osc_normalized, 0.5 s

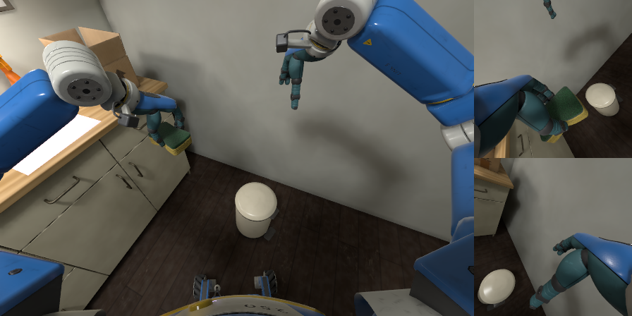R 551 -164 1103, 0 0 -100, 100 0 0, 96, tips 15 -12 123, 21 106 124, 4 106 125. L 492 148 1024, 0 1 -100, -82 58 1, 41, tips 15 -15 125, 21 -71 126, 4 -71 126. Base. Head -3 50. Camera 128 -9 1349, 64 -3 -77, -5 -100 0

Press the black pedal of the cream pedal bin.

[-0.001, 0.009, 0.002, 0.000, 0.000, 0.000, -1.00, 0.000, 0.000, 0.000, 0.000, 0.000, 0.000, 0.000, 0.000, 0.000, -0.001, 0.009, -0.001, -0.005, 0.002, 0.000, 0.45, 0.000, 0.000, 0.000, 0.000, 0.000, 0.000, 0.000, 0.000, 0.000, 0.006, 0.001, 0.001, 0.000, 0.000]
